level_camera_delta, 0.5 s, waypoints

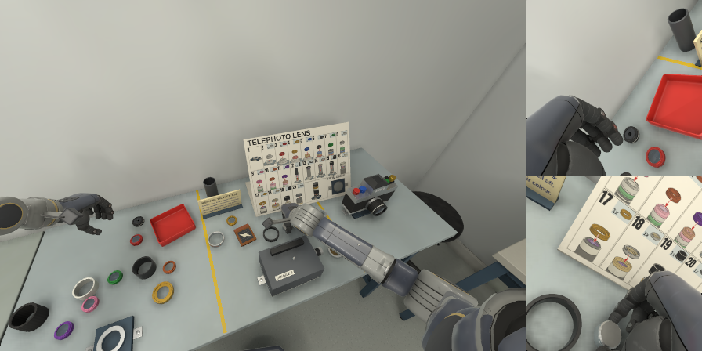R 86 686 422, 0 100 0, -14 0 99, 15, tips 15 26 125, 15 68 126, 6 44 74, -10 40 66, -21 39 59. L -444 509 320, 0 100 1, -6 1 -100, 31, tips 15 -24 124, 21 -69 125, 4 -70 125, -12 -70 122, -28 -72 110. Base. Camera 702, 0 71 71, 100 0 0

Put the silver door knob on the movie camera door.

R500459495500501499485t501514496i502487496m500500495r500500495l502500495 L500500500499499499501t500501500i500499500m500499500r500500500l500500500 B499500500
